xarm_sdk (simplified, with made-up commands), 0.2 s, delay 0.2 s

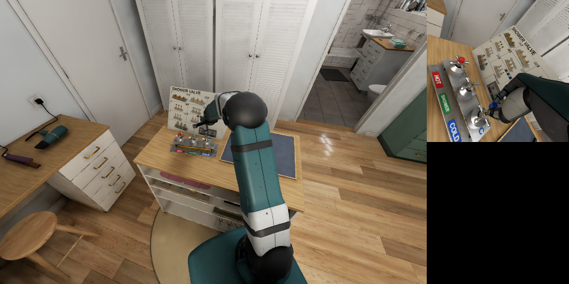R 682 2 152, 0 -1 -100, 100 -1 0, 4, tips 15 34 124, 15 61 125, 7 45 63. Base. Head -16 46. Camera -8 150 775, 68 -19 -71, -28 -96 0
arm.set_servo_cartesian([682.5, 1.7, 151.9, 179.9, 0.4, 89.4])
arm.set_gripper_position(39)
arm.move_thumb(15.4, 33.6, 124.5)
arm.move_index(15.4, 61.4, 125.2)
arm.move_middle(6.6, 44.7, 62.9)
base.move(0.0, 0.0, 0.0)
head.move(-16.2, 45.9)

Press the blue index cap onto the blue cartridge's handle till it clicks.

arm.set_servo_cartesian([679.4, -1.0, 141.7, 179.9, 0.5, 89.3])
arm.set_gripper_position(0)
arm.move_thumb(16.2, 43.0, 121.7)
arm.move_index(16.3, 53.3, 123.1)
arm.move_middle(6.6, 44.7, 62.8)
